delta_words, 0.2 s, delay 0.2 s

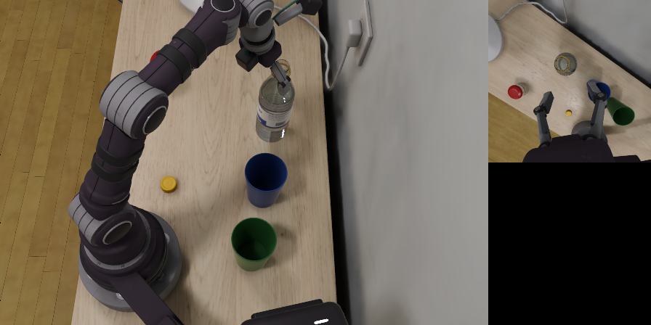R 57 639 464, 16 97 17, 74 0 -67, 60. Camera 879, 3 90 44, 100 -4 0

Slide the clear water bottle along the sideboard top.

R right 3 down 4 away 9 tipaway 1 tipright 1
